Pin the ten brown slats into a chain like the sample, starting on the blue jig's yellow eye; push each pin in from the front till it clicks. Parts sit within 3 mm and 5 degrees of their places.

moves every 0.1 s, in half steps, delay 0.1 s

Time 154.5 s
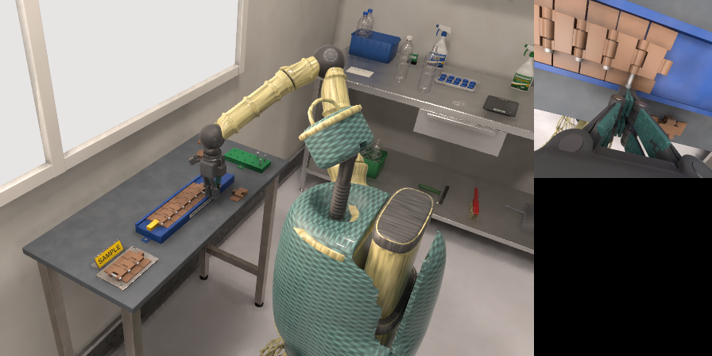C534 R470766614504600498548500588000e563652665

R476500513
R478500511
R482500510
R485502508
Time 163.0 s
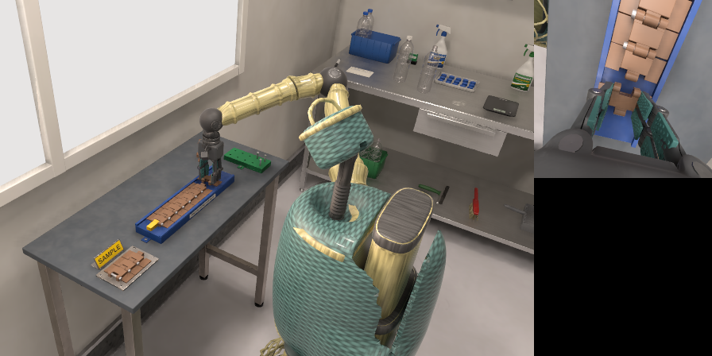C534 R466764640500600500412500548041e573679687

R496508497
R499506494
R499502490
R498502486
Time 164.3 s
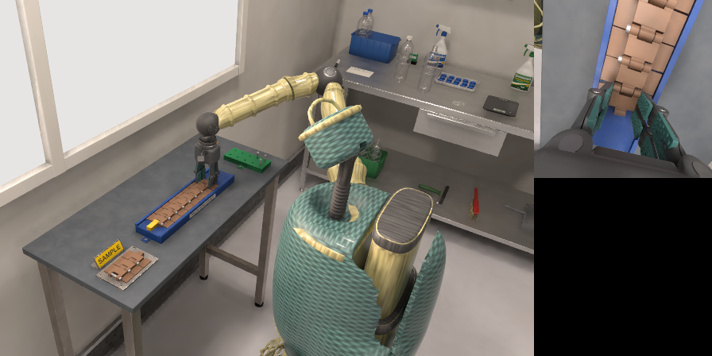C534 R463765635500600500412500548041e568678686

R500500498
hold
R500496498
R500480500
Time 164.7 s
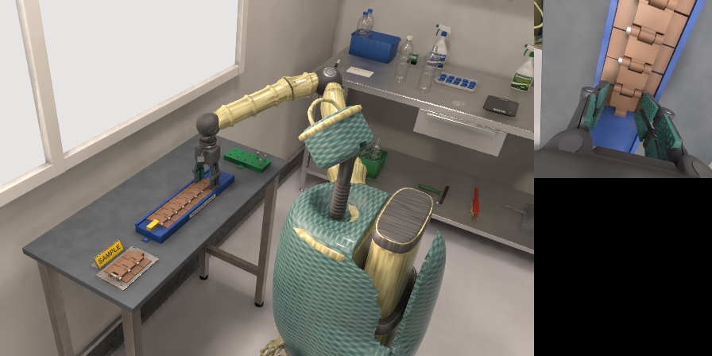C534 R463765635500600500412500548054e568678686

R502462502
R512454514507506495500
R524456530516512488490
R539470550527518482500
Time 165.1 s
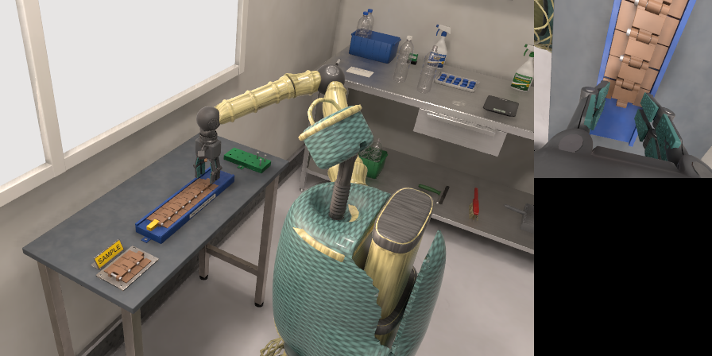C534 R464758636501600502413500549054e571675684

R553486568536522475500
R561494580539526469500
R565496584541528466500
R567496582540530463500
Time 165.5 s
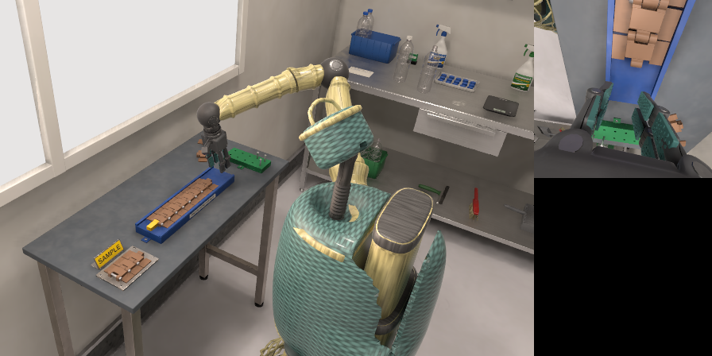C534 R475754650520595523422501563044e572667679

R565496580538530463500e471458461
R565496580534528460500e453432431
R565494582535528457500e431414403
R563492580533528456500e411422392
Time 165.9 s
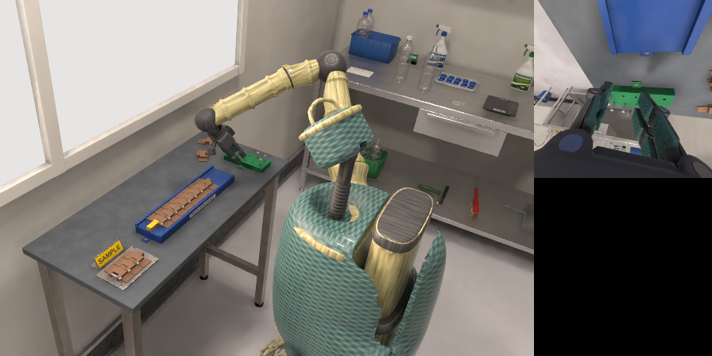C534 R488754666547580538436501577044e566657669

R563492580529528456500e405448405
R556494571524526459500e406474424
R548496559519522466500e407488432
R532496541514514476500e427494447
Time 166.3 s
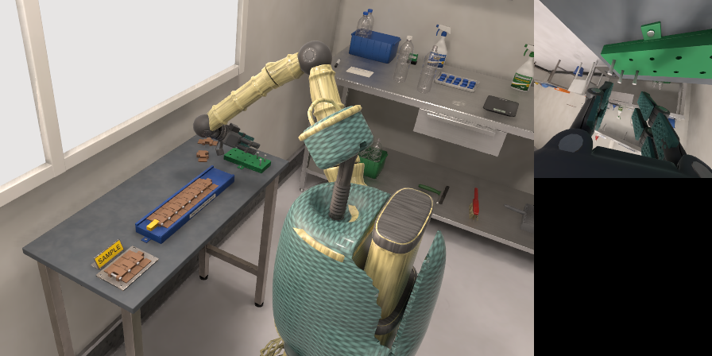C534 R504752686580547538457502590044e547645650

R521494523508508485500e450500467
R510498512503504492500e476500484
hold
hold
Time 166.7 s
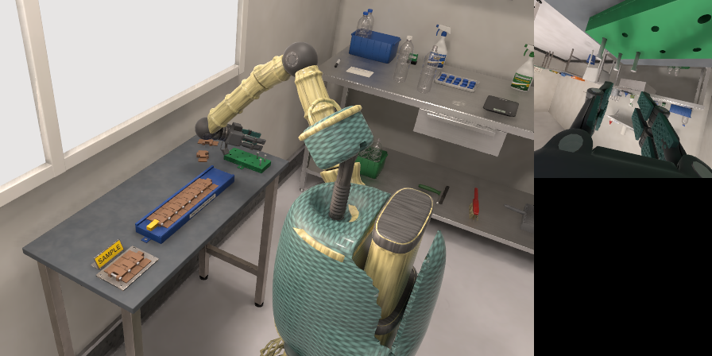C534 R509751692588534533464501593044e536644643

hold
R500518500500498500478e476504484
R498536500e453508473
R496536497e458512482
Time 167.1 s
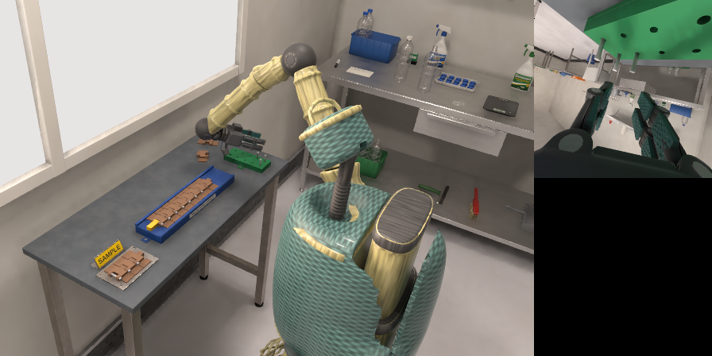C534 R509753692588534534464501593043e534645641

R498528498502500500500e478512499
R502520500
R500510500500500500478
R498504498
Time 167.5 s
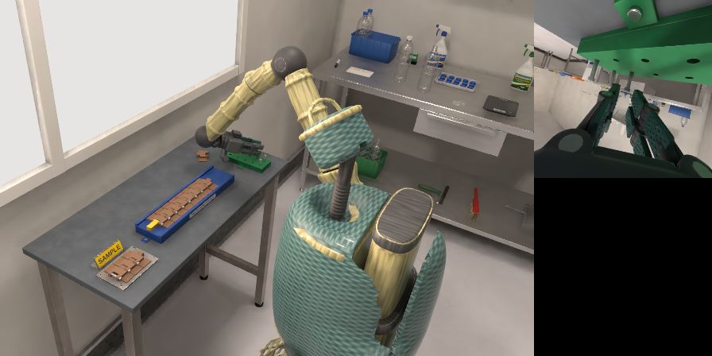C534 R509760692588533534464500593022e528647640

hold
hold
R500498500
R502478500
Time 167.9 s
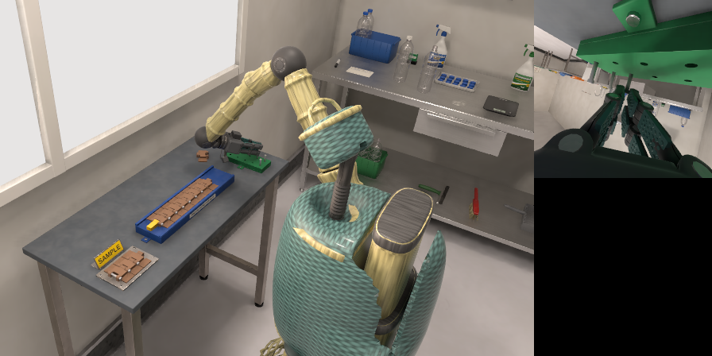C534 R509760692588533534464500593008e527648640

R500456498
R499442492499502504500
R495442481497506510500
R488462460493514521500
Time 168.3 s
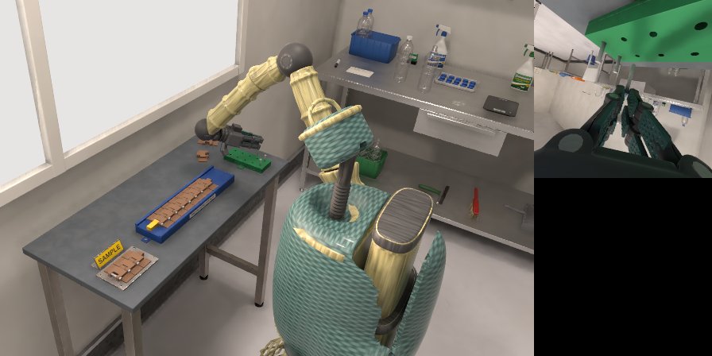C534 R508751691587536533465500594008e532643637

R481486439489520535500
R475504424488526543500
R474512417487528547500
R472514415489530549500e574478507
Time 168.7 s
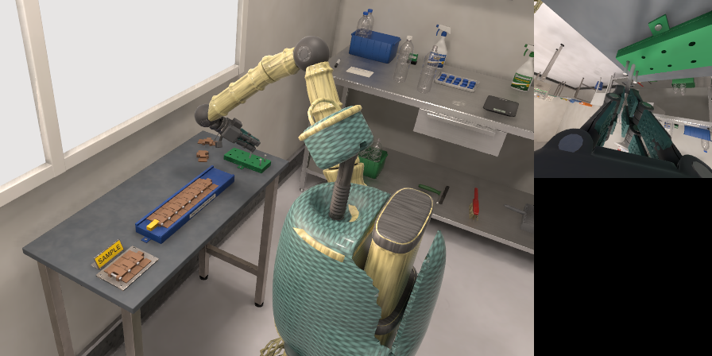C534 R504749677578560517479500598008e545637637

R472514413493530551500
R472514415497530552500e594488524
R472514417499530550500e614512563
R472514417501530551500e623534585
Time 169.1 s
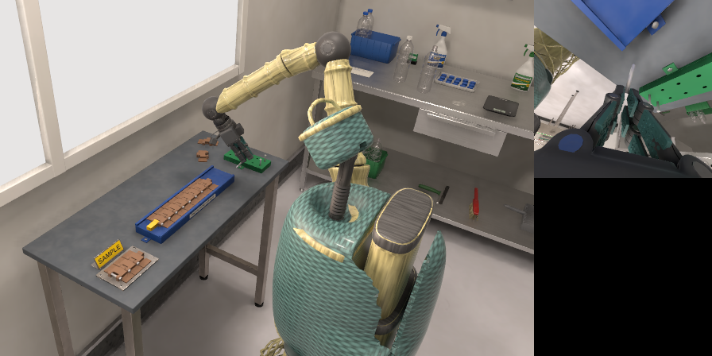C534 R497752658552585500501499600008e561633639

R472514417502530553500e619546586
R472512415505530551500e604550576
R470512415507528550500e584548563
R471516423510526546500e558538545
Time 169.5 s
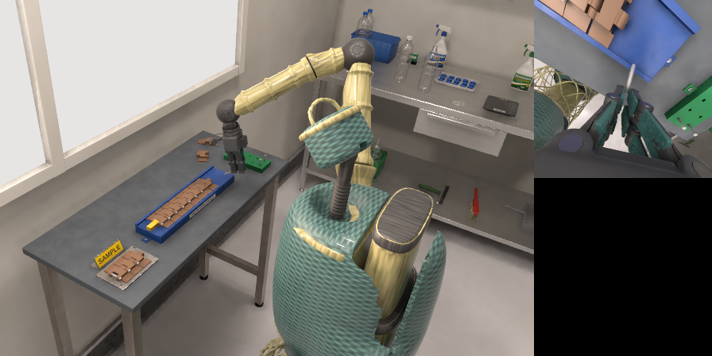C534 R492754642521598497520499598008e585641655

R472520427512526544500e534524527
R473524437511524538500e512516518
R475528448510518532500e490512515
R477534460510514526500e476508511
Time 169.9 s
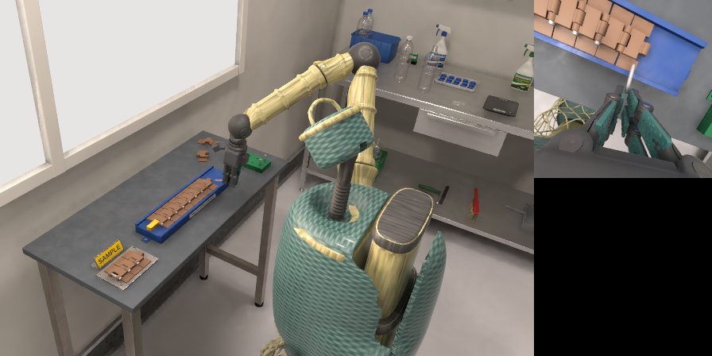C534 R485759626487599506540500592008e592646661

R480534469509512522500e467506507
R485526476506510515500e473508508
R492516485503506508500e480508509
Re493506507
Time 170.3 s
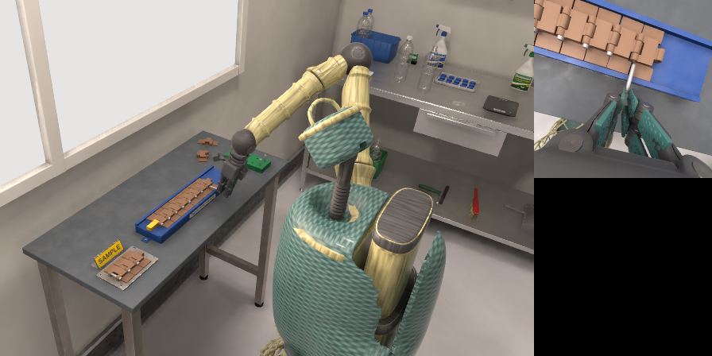C534 R481765620474596514548500588008e586647662

R500502498
hold
hold
R498502502
R495504503
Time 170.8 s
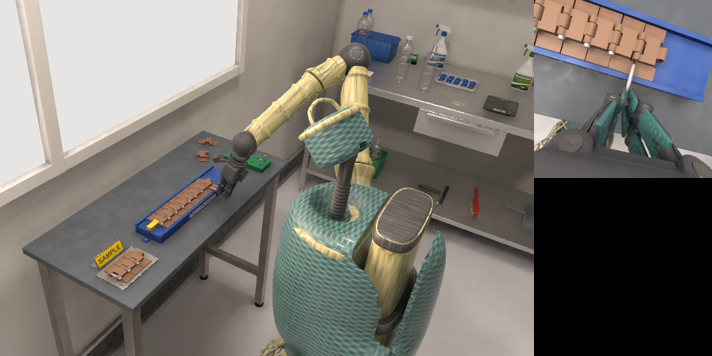C534 R481766619474596514548500588008e585648663

R492502503
R492500503
R492498503
R491500505
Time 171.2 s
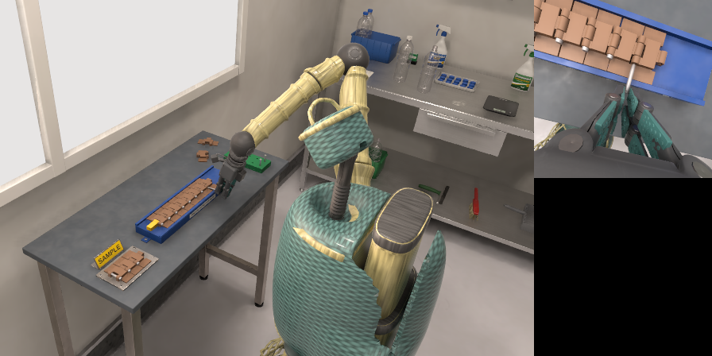C534 R480766620474596514548500588008e583648664

hold
R498500500
hold
hold
R492500503
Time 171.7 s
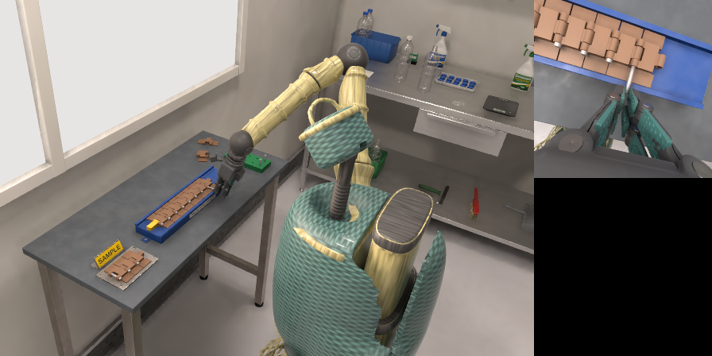C534 R478766621474596514548500588008e583648664

R485500508
R480500509
R482500510
R489498506502500502500
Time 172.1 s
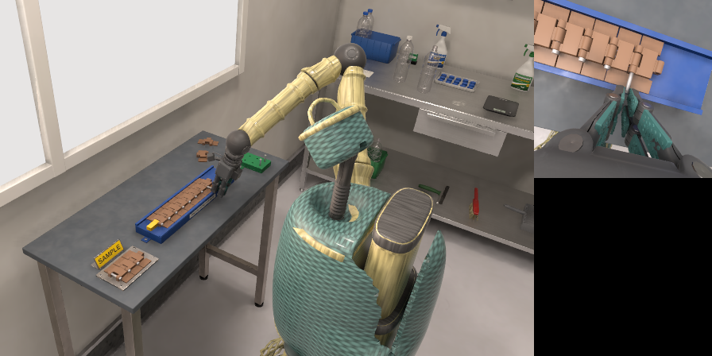C534 R476766622474596514548500588008e581649664

R493498503502500502510
hold
R498500500500500500500
hold
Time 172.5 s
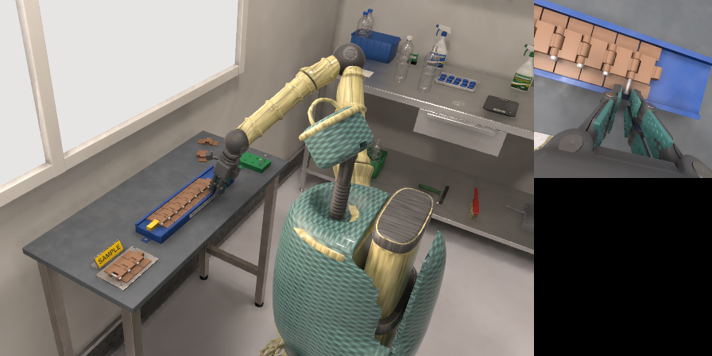C534 R474766623473595514548500588018e580649664

R500500500498500498500
R505498497492500487500
R509498495486500474500
R511500494485500467500
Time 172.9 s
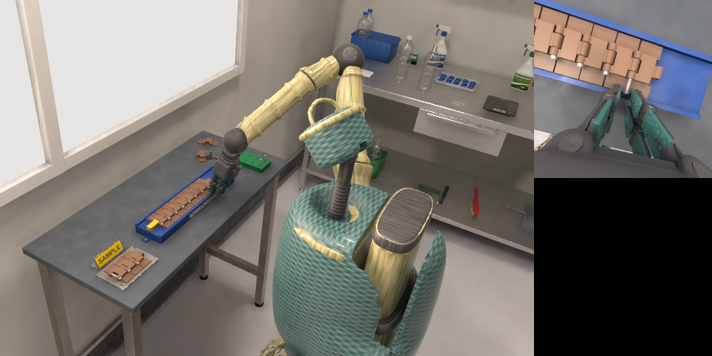C534 R475766623477597512548501588018e579650665

R509498493484500469500
R507498493487500476500
R505498495490500482500
hold
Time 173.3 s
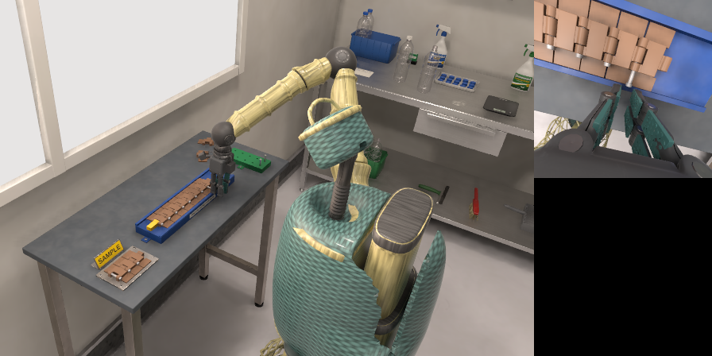C534 R476766622497600501548500588018e574654669

hold
hold
R500500500500500500482
hold
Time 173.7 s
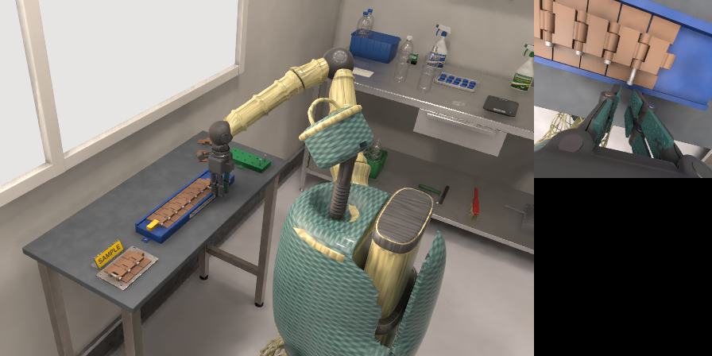C534 R477766621503600498548500588018e573655669

hold
hold
R494500501
R485500508
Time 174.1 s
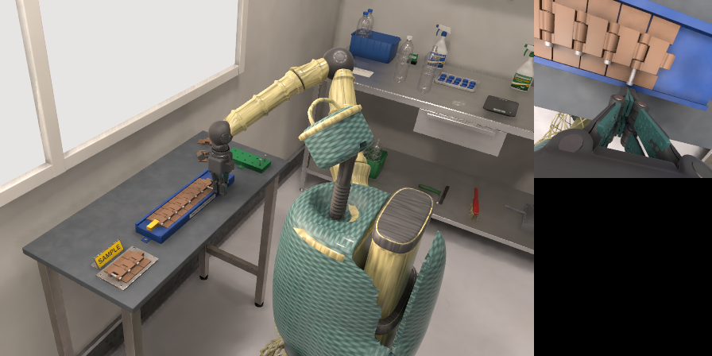C534 R477766622503600498548500588000e573655669

R478502511
R478502511
R476500513
R476500513
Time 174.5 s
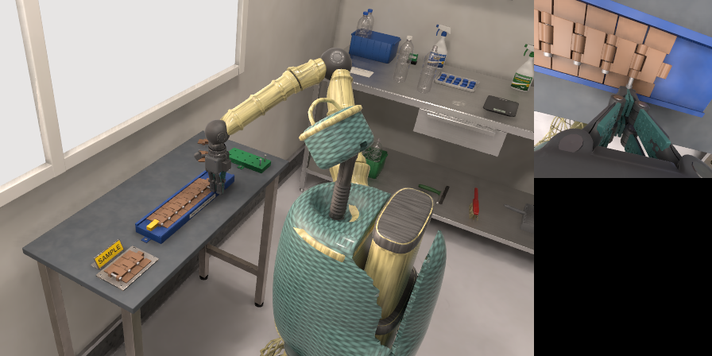C534 R474766623503600498548500588000e570656669

R480502509
R487502508
R485502508
hold
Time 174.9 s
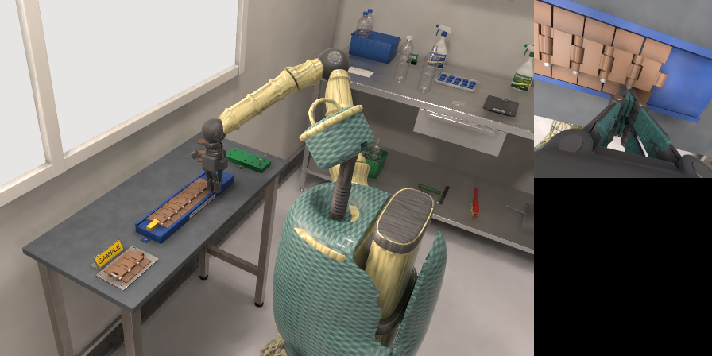C534 R471766625504600498548500588000e568656670

hold
R495500503
R504500499
R513496494
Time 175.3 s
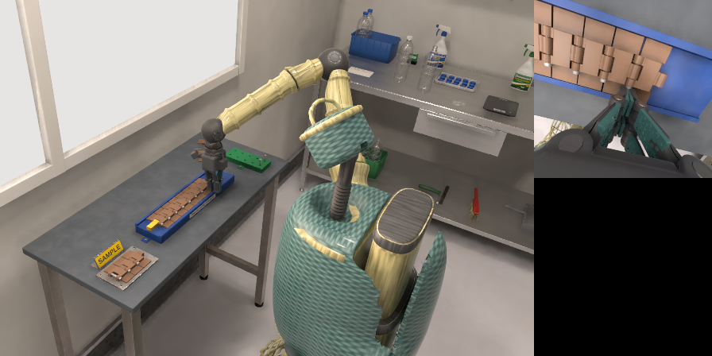C534 R471766625504600498548500588000e568656669

R518490490
R510474503500510500500
R497464522500524500500
R488464539500538500500
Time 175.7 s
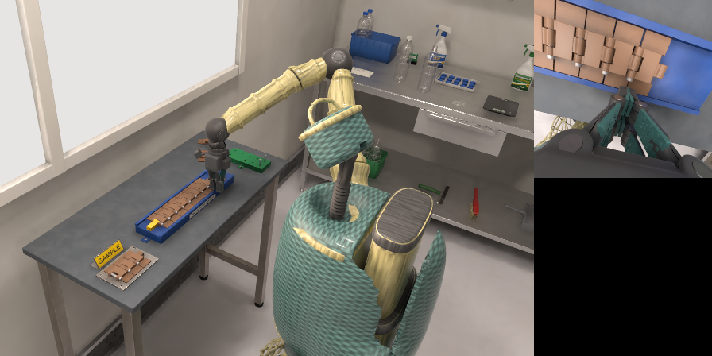C534 R474763624503600498551500586000e572655669

R485472546500548500540
R482484554500554500540
R482494558500558500540
R481498560502558500540
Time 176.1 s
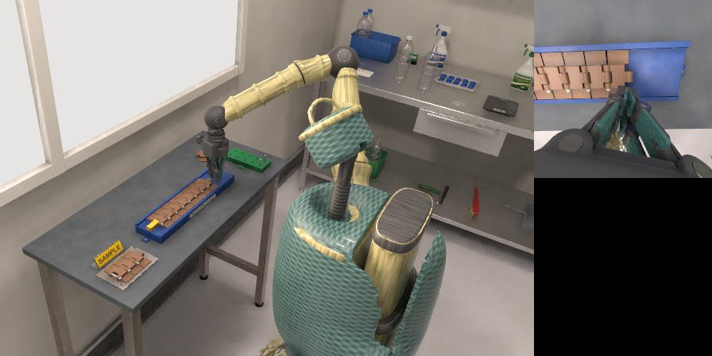C534 R471757634502600497577500564012e576652667

R481498560502560500519
R479500560502560500500
R479500560502558500500
R481500560502558500500
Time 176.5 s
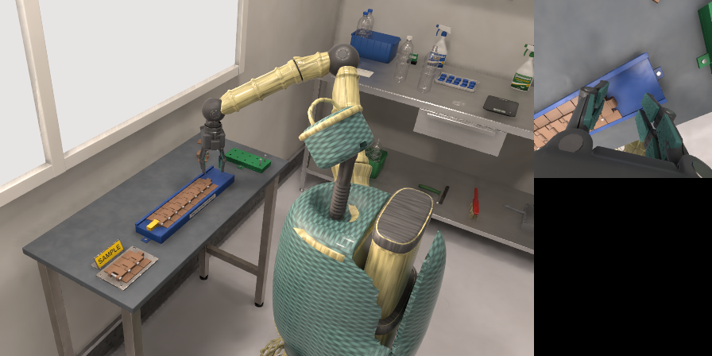C534 R467757646501600497596500528056e575649664

R481498560502560500500
R481498560502560500500
R481500560502558500500
R481500560502558500500
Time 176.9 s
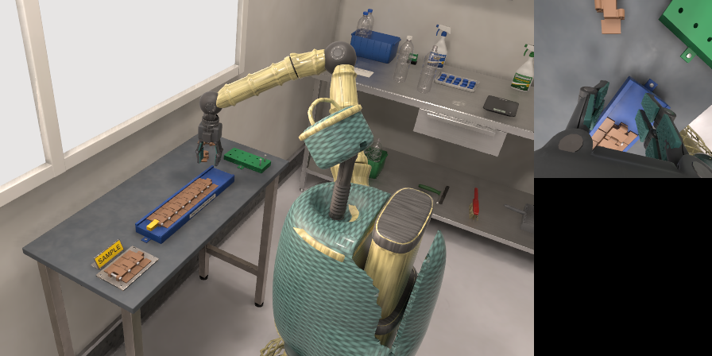C534 R463757660500600498598500483056e571646660

R482498558500558500500
R481498560500560500500e483512508
R481500560502560500500e482516514
R481502562502560500500
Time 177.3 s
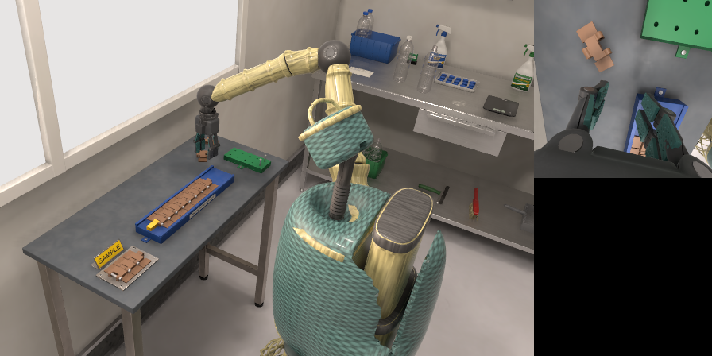C534 R459757673499600498581500441056e566646659

R482502558502556498500
R482508552500554498500
R485514550500550500500
R487526547502544500500
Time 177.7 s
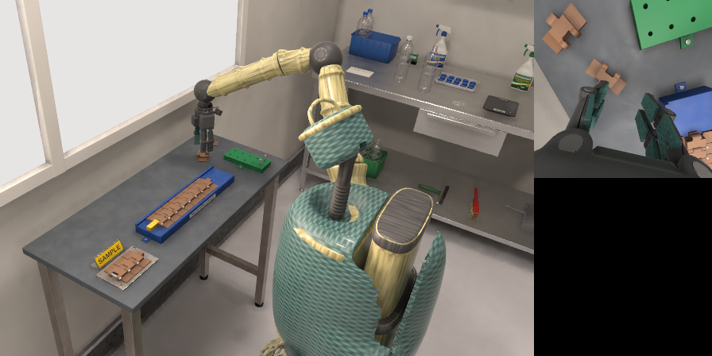C534 R454758688500600499542499409056e559647658

R489530537502536500500
R488524525502526500500
R494516515500516500500
R499506506500508500500
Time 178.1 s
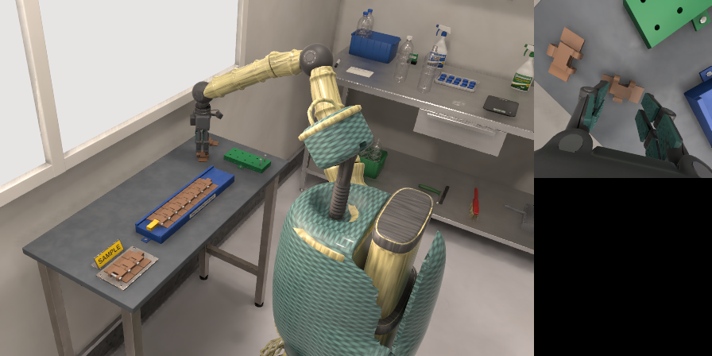C534 R452764697500600500515500401056e551649658

hold
hold
hold
R500510500
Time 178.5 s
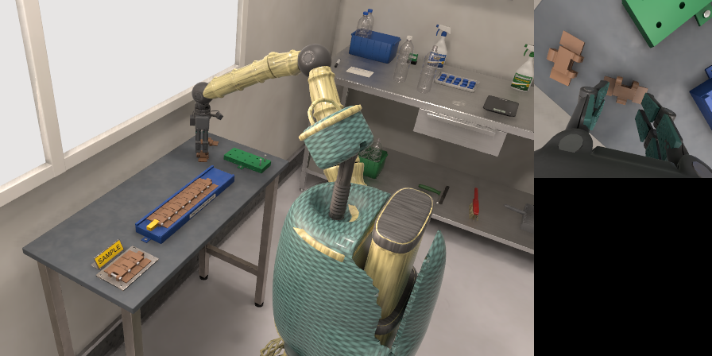C534 R452765698500600500512500401056e551650658

R502518498
R504528499
R504532499
R502526498
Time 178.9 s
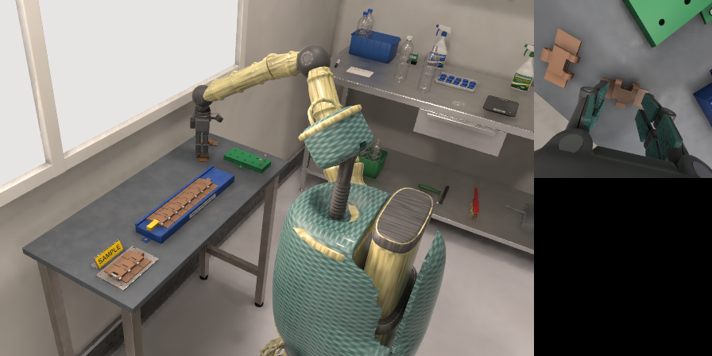C534 R452768697500600500512500401056e550651659

R502516498502500500476
R502506498
hold
hold
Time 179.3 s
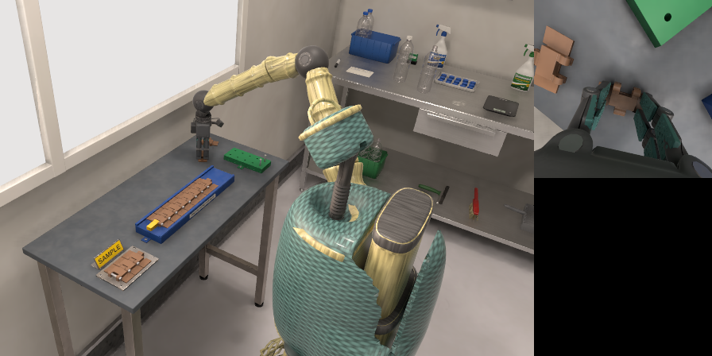C534 R453773697500600500512500401042e549652659

R500498500
R500484498
R500466498
R501446496500496500500
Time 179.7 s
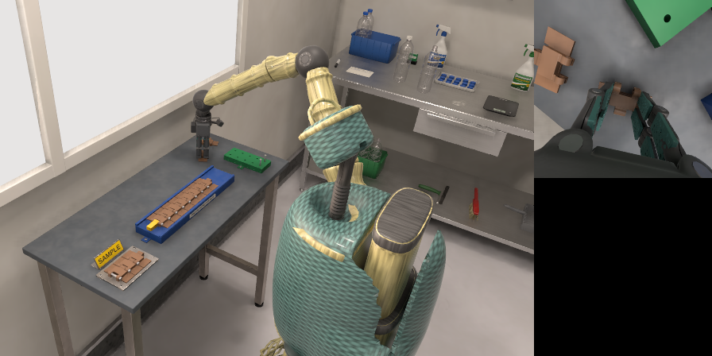C534 R453772697500600500512500401041e549651659

R501436496500492500500
R503444492500482500500
R506460487500470500500
R507480481500456500500
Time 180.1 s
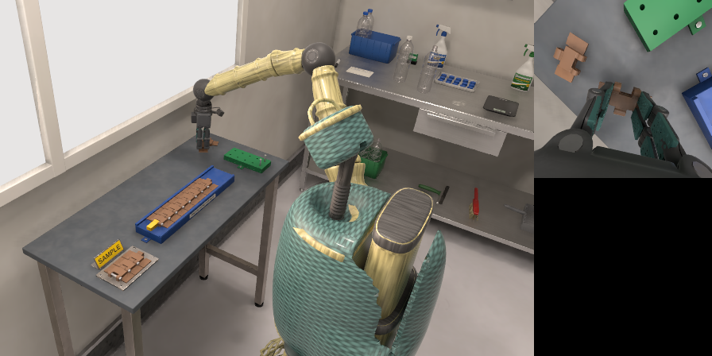C534 R453759696500600501519501402041e554648657

R507492477500446500500
R508496475500442498500
R510498473500442500500
R510500473500442500500
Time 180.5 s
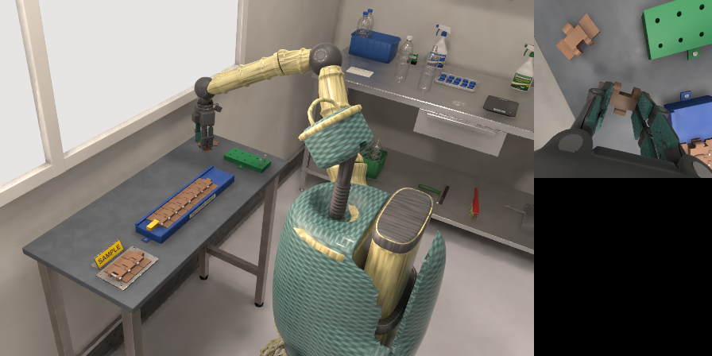C534 R455757692500600501555501416041e561649661

R510500475500442500500
R508500475500442500500
R510500473500442500500
R510500473500440500500
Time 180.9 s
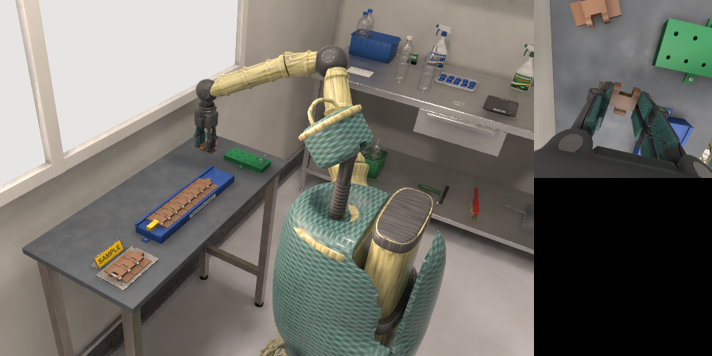C534 R457757686499600500586501449041e567653666

R510500473500440500500
R508500475500442500500
R508498475500442500500
R510498475500442498500
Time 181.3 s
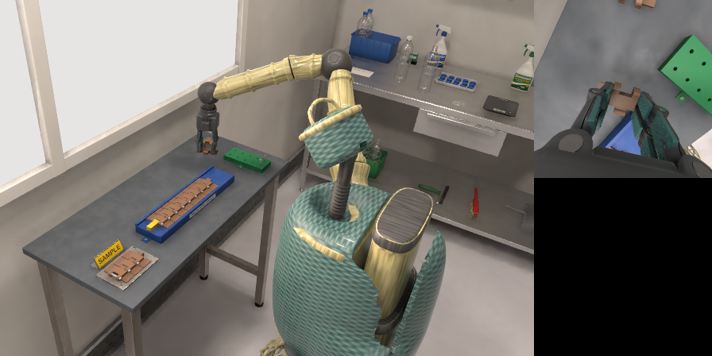C534 R459757681499600500600501492041e572657671

R510500475500442500500
R508500473500442500500
R510498473500440500500
R510500473500440500500
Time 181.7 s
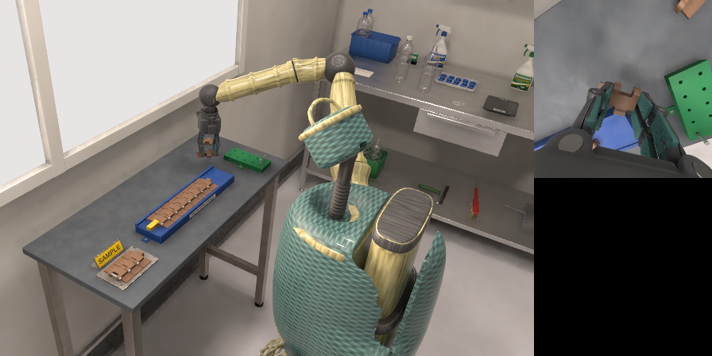C534 R461757675499600500593501537041e576661675

R510500475500442500500
R508500475500442500500
R508500475500440500500
R508498475500442498500
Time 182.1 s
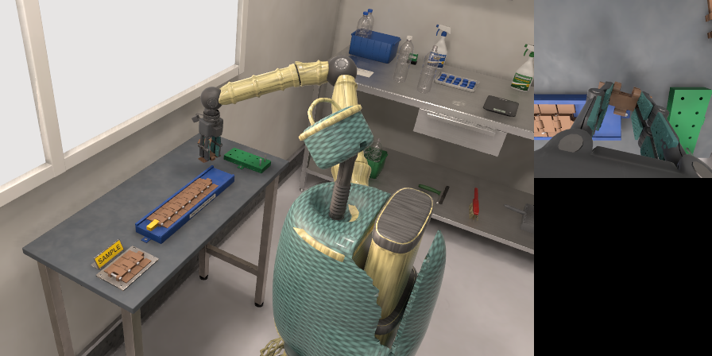C534 R463757669499600500567500574041e579666679

R510500473500442498500
R510500473500440500500
R510500473498440500500
R510500475500442500500
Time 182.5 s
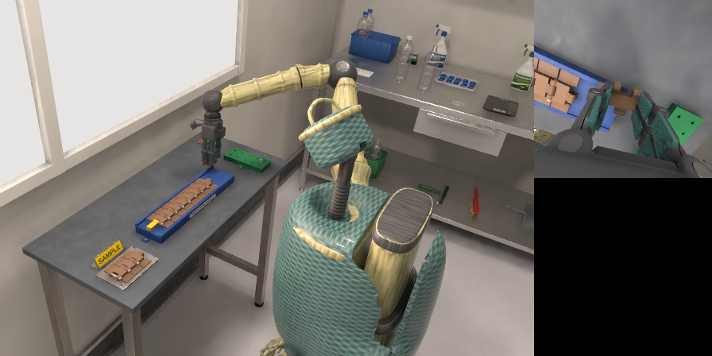C534 R465757665500600500533500594041e580670682

R508498475500442500500
R508498473500440500500
R510500473500440500500
R508502475500442500500
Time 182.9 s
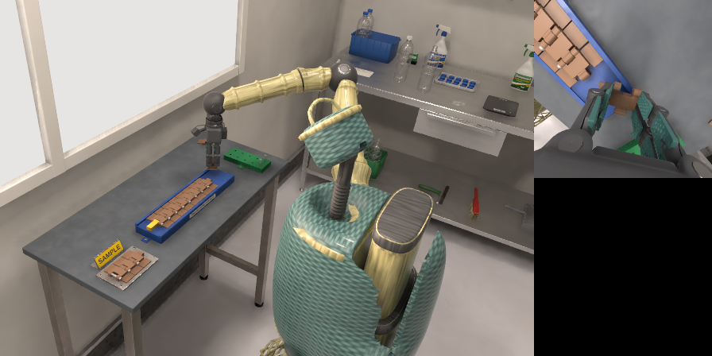C534 R467757658500600500482500598041e582673684

R508504475500442500500
R508508473500440500500
R510514475500442500500
R509518477500444500500
